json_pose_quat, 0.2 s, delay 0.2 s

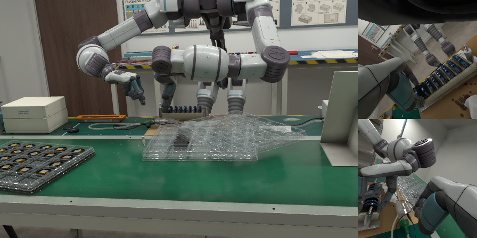R 657 -144 111, 0 45 -89, 40 82 41, 0, tips 30 54 100, 26 60 154, 8 54 93. L 527 -91 61, 0 -21 -98, 99 16 -3, 21, tips 22 -29 153, 23 -85 155, 8 -56 79. Base. Camera 1962 519 441, -90 -35 -27, -34 94 -6
{"right": {"position": [0.657, -0.144, 0.111], "rotation": [0.050, -0.200, -0.952, -0.227], "gripper": 0.000, "thumb": [0.030, 0.054, 0.100], "index": [0.026, 0.060, 0.154], "middle": [0.008, 0.054, 0.093]}, "left": {"position": [0.527, -0.091, 0.061], "rotation": [0.071, 0.642, 0.759, -0.081], "gripper": 0.021, "thumb": [0.022, -0.029, 0.153], "index": [0.023, -0.085, 0.155], "middle": [0.008, -0.056, 0.079]}, "base": [0.000, 0.000, 0.000]}

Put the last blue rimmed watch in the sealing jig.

{"right": {"index": [0.026, 0.059, 0.154]}, "left": {"position": [0.528, -0.091, 0.054], "gripper": 0.006, "thumb": [0.024, -0.040, 0.151], "index": [0.024, -0.074, 0.152], "middle": [0.008, -0.055, 0.080]}}
